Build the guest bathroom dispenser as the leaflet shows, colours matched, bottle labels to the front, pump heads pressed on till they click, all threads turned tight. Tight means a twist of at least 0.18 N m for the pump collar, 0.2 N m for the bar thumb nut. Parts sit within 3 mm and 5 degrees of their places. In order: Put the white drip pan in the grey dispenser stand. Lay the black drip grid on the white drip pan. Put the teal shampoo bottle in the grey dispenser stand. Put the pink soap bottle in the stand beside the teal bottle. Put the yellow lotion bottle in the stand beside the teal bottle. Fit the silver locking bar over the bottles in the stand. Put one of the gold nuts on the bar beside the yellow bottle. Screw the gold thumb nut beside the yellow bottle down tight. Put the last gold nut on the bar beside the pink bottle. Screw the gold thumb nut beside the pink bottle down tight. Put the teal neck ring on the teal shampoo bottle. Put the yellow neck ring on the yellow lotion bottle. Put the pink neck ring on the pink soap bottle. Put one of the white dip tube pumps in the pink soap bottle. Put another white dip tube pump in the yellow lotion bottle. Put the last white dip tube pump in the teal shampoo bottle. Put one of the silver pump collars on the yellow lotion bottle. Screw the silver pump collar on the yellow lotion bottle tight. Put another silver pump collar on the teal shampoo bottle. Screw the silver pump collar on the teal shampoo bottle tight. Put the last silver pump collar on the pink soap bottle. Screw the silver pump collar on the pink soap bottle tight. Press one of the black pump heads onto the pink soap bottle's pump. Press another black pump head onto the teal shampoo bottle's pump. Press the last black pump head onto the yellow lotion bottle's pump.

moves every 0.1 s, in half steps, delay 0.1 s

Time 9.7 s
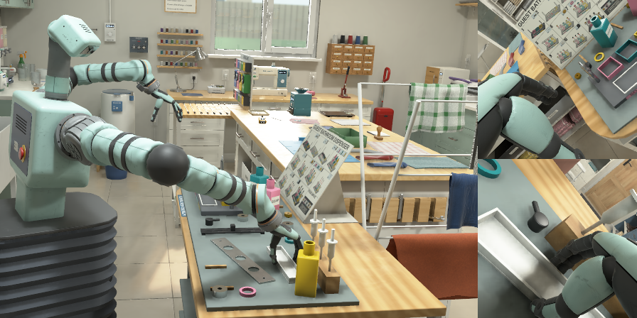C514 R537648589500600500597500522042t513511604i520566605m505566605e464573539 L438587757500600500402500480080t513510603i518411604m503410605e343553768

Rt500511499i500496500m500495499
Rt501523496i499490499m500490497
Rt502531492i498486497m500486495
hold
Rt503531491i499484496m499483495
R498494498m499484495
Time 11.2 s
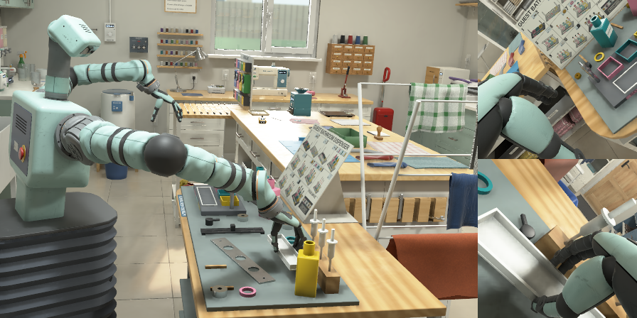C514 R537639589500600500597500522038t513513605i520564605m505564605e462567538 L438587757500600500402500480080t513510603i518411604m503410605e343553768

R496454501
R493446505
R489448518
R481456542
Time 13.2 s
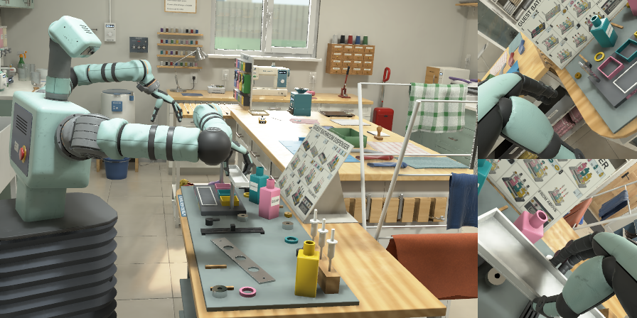C514 R502610667500600500598500518038t513513605i520564605m505564605e486572588 L438587757500600500402500480080t513510603i518411604m503410605e343553768

R455502593500502502500t504531490
R459516590
R460534586502500500500
R463550580e474542584
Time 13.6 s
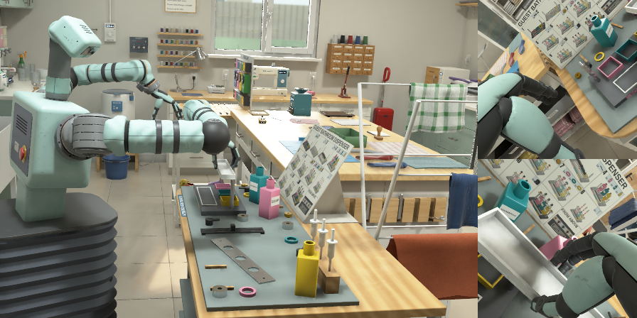C514 R492613691499600499599501517038t514514605i520564605m505564605e484572616 L438587757500600500402500480080t513510603i518411604m503410605e343553768

R466560575502500500500
R468566571
R467566569502502500500
R472558560
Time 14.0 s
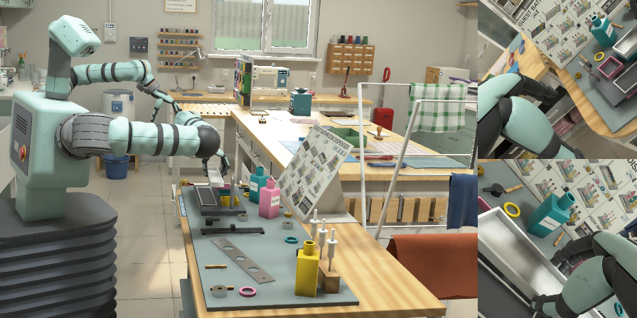C514 R485624706499600499599501517038t515514604i520564605m505564605e478579629 L438587757500600500402500480080t513510603i518411604m503410605e343553768

R478550549504500499500
R486540527
R495532507
R499518496
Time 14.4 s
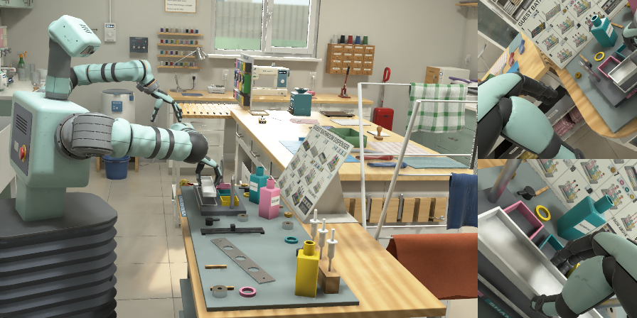C514 R479636718499600499599501516038t515514604i520564605m505564605e470586640 L438587758500600500402500480080t513510603i518411604m503410605e343553768

R501504496 L499496496
hold
hold
Rt501531491i498484497
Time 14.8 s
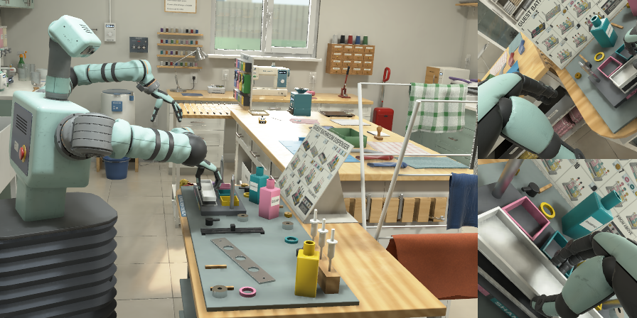C514 R480639718499600500599501516038t515514604i520564605m505564605e469588640 L438587757500600500402500480080t513510603i518411604m503410605e343553768

hold
R499496494
R501498492
hold
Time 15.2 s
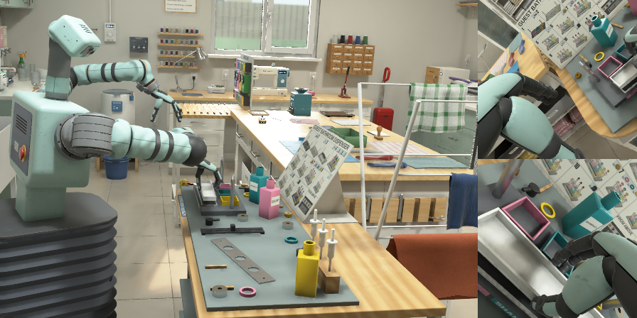C514 R480639717499600500599501516038t514514605i520564605m505564605e469588639 L438587758500600500402500480080t513510603i518411604m503410605e343553768

R499496496
hold
hold
R495504497500498500500
R493510497502496500500
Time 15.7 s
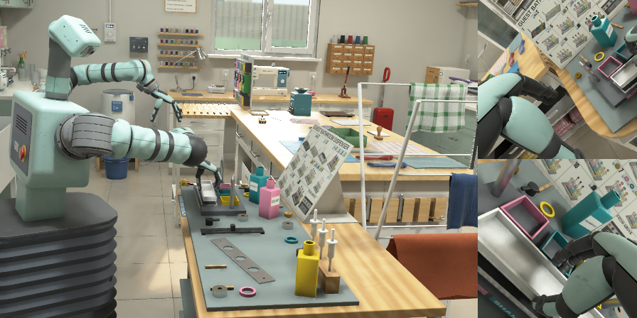C514 R480639717499600500599501516038t514514605i520564605m505564605e470588639 L438587758500600500402500480080t513510603i518411604m503410605e343553768

R495510497
R499508496
R499504496
R499502496
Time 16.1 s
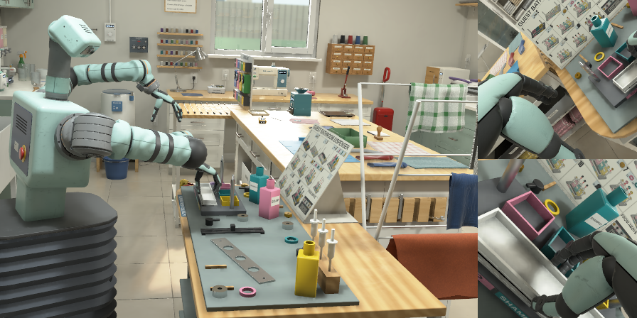C514 R479642717499600501598501518038t514514605i520564605m505564605e469589638 L438587757500600500402500480080t513510603i518411604m503410605e343553768

hold
hold
Rt500524494i499488497m500488497
Rt500508499i500496499m500496499
Rt500499500i500501500m500501500
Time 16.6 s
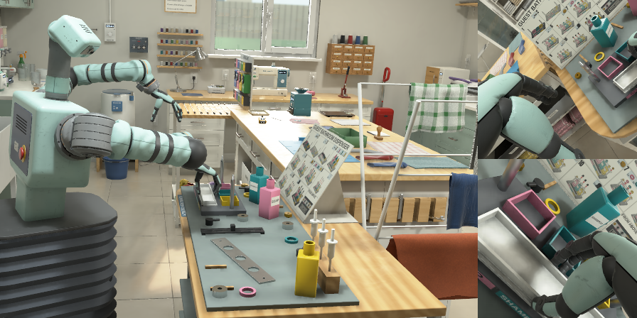C514 R479643717499600501598501518038t513513605i520564605m505564605e469590638 L438587757500600500402500480080t513510603i518411604m503410605e343553768

Ri500502500
Rt500499500i500502500m500502500
Rt500499500i500502500m500503500
Rt500494499i500505500m500507500
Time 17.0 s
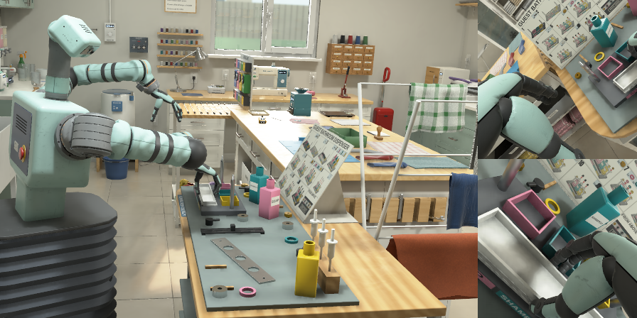C514 R479642717499600501598501518043t514510605i520566605m505565605e469590638 L438587757500600500402500480080t513510603i518411604m503410605e343553768

R500498498t500493499i500506500m500510499
Rt499495500m500511500
Rt499499500i500502500m500510500
R502494498m500510500
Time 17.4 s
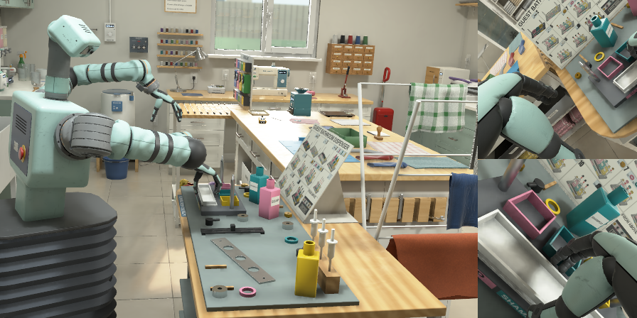C514 R479642717499600501598501518054t513504604i520572605m505570605e469590638 L437587757501600500402501480080t513510603i518411604m503410605e343553768

R502478498t500502500m500510500
R502460498m500509500
R501456496m500503500
R497462496m500495500
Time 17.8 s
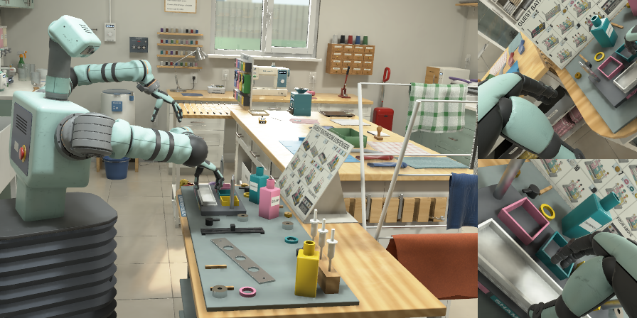C514 R479637717499600501598501518057t513506604i520572605m505580605e470588638 L438587758500600500402500480080t513510603i518411604m503410605e343553768

R495476497m500493500
hold
hold
hold
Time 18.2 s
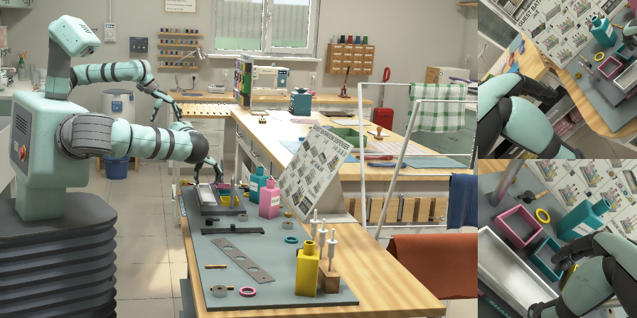C514 R479633717499600501598501518054t513506604i520572605m505573605e471585638 L437587757501600500402501480080t513510603i518411604m503410605e342553768

hold
Rm500499501
Rt500498501i499503501m500495499
Rt500493501i497508501m499480491
Rt500488500i495513499m499469476
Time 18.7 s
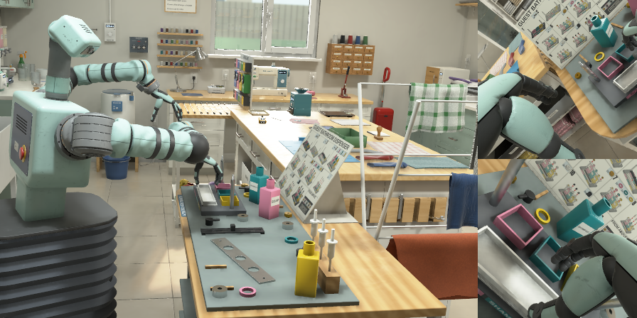C514 R479634717499600501598501518054t513506604i520573606m505572605e471585638 L438587757500600500402500480080t513510603i518411604m503410605e343553768

Rt500486499i495513498m500470464
Rt500489498i495509498m501484469
Ri498504499m501494481
Ri499501499
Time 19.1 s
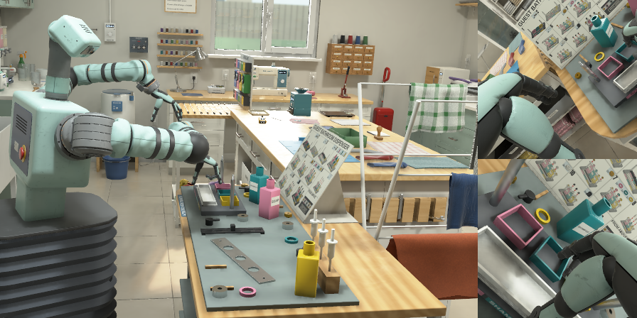C514 R479634717499600501598501518059t513491604i514588604m505538571e471585638 L438587757500600500402500480080t513510603i518411604m503410605e343553768

Rm500499496
R499494496t500503501i499498501
R502478489500496500500t500508502i499494501
R505464481500490500500t500512501i500489500
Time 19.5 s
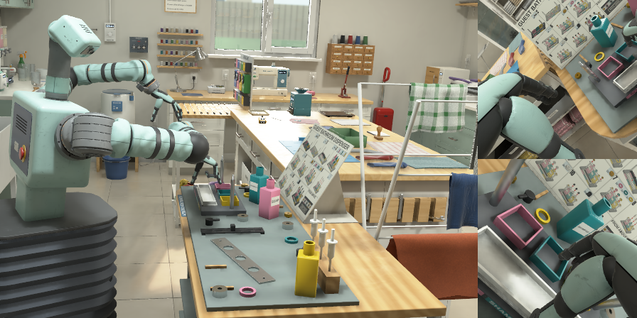C514 R479633717499600501598501518058t513490604i513586605m505536563e472585637 L438587758500600500402500480080t513510603i518411604m503410605e343553768

R508462464500480500500t500512500i500488500
R513466449500472500500t500510500i500489500
R516468442500466500500t500510500i500488500
R518468438500464500500t500512500i500495500
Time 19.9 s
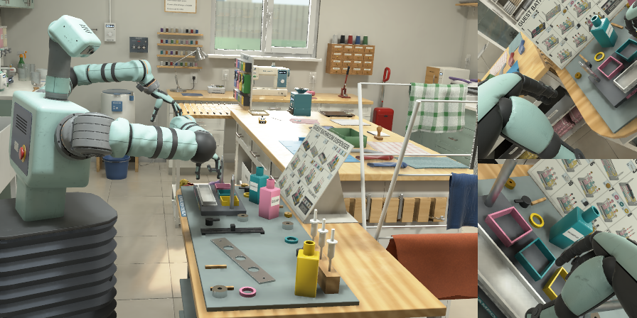C514 R481626710499600501595500531039t513503604i513573605m505536562e477583629 L438587758501600500402500480080t513510603i518411604m503410605e343553768

R518468438500464500500i500495500
R516468438498462500500t500501500i500497500
R516468438498462500500t500508499i501486498m500500498
R518468438500464500500t500501500i500498500m500501500
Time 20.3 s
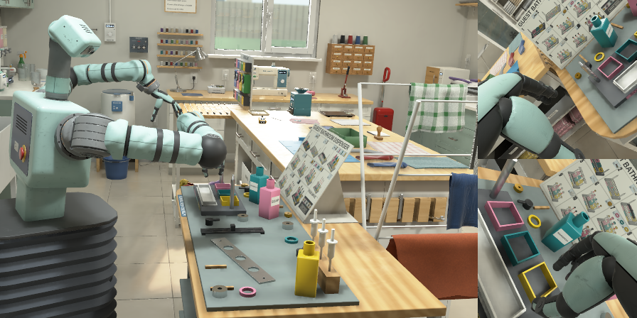C514 R485620697500600501582500557025t513513605i513566605m505536562e484581610 L438587757501600500402500480080t513510603i518411604m503410605e342553768

R518468438500464500500t500508499i500493499m500500499
R518470438500462500500t499499500i499505501m500500501
R518476438500462500500t500499500
R518484440498464500500
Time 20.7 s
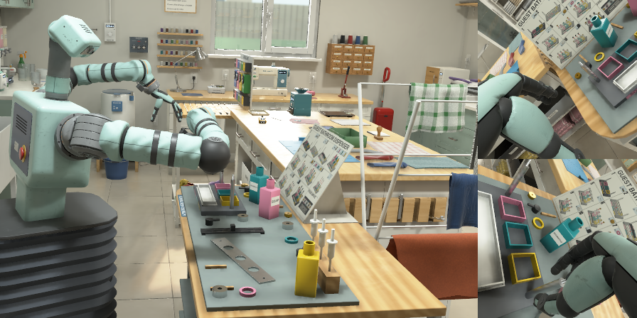C514 R489613684500600501563499578017t513518604i513559605m505537561e486580592 L438587757501600500402500480080t513510603i518411604m503410605e342553768

R518502440498464500500t500498500
R516522440500464502500
R516536438500464502500
R518544438500464500500
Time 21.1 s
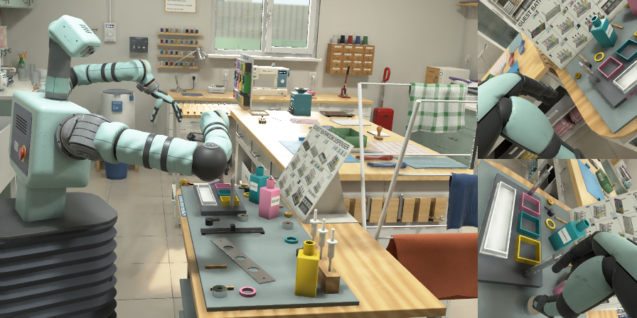C514 R494614671500600501539499592022t513515604i513563606m505537562e484581576 L438587757501600500402500480080t513510603i518411604m503410605e342553768

R518548440500462500500
R518550440498462500500
R516552440498464500500
R514550443500464498500
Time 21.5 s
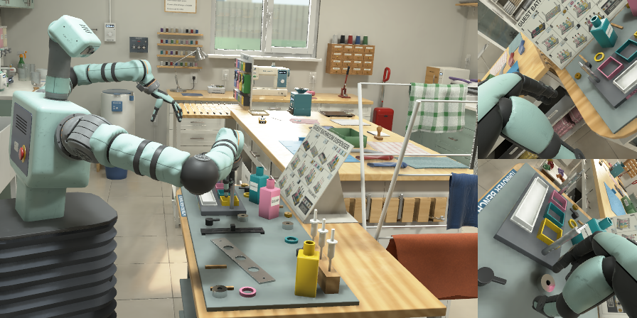C514 R498625658500600501512500599022t513515604i513563606m505537562e479585564 L438587757500600500402500480080t513510603i518411604m503410605e342553768

R513544449500468498500
R511540459500474500500
R506536475498484500500
R500530490
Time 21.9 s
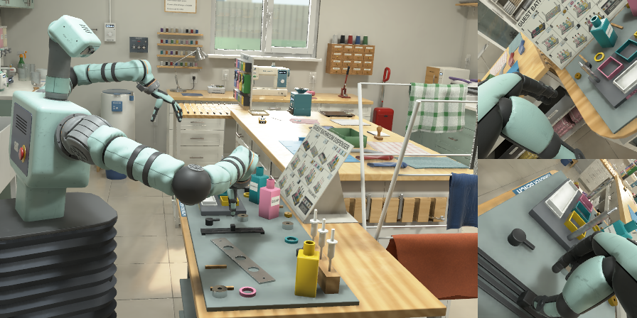C514 R502636647500600501488499599022t513515604i513563606m505537562e475590558 L438587757500600500402500480080t513510603i518411604m503410605e343553768

R499516496
hold
hold
hold
hold
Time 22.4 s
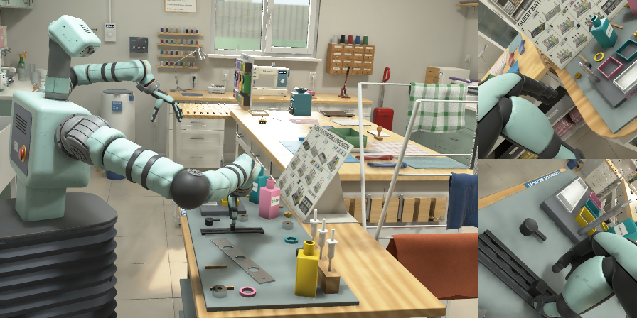C514 R502640645500600500485500599022t513515604i513563606m505537562e475592558 L438587757500600500402500480080t513510603i518411604m503410605e343553768

hold
R496498503
hold
R498496500
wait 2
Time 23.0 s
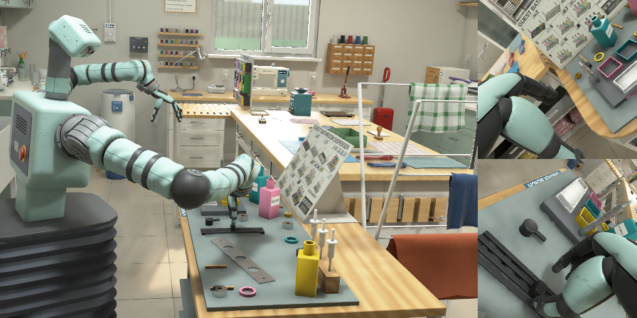C514 R502640646500600500485500599022t513515604i513563606m505537562e475592559 L438587757500600500402500480080t513510603i518411604m503410605e343553768

R500510498t500503500i500496500
R502524498t500505500i500494500
R502526500i500494500
R500522500t500504500i500494499
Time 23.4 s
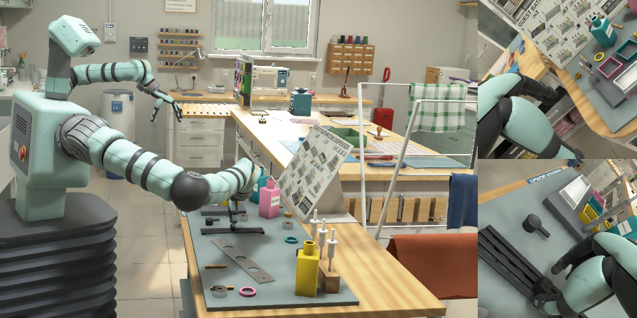C514 R502645646500600500485500599016t513519604i513559606m505537562e474595559 L438587757500600500402500480080t513510603i518411604m503410605e343553768

R498512498t500504500i500494500
Ri500494500
Rt500504500
Rt500504500i501494500
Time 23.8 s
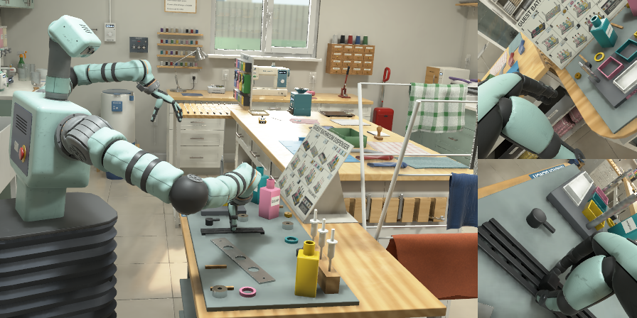C514 R502647646500600500485500599010t513522604i513552606m505537562e474596559 L438587757500600500402500480080t513510603i518411604m503410605e343553768

Rt500504500i501494500
Rt500504500i501494500
Rt500502499i501496498
Rt500506498i501492497m500500499
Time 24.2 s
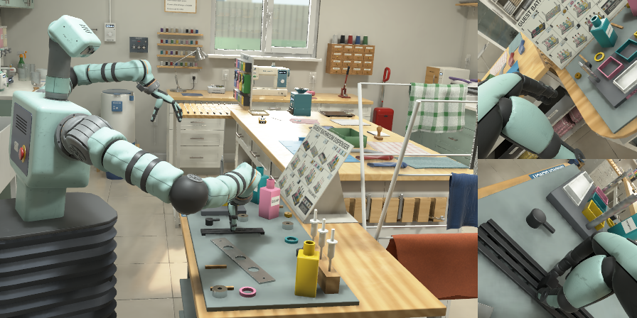C514 R502647646500600500485500599006t513524605i513549606m505537562e474596559 L438587757500600500402500480080t513510603i518411604m503410605e343553768

Rt501511497i502489495m500500497
hold
Rt501512497m500500497
R498494500m500500497
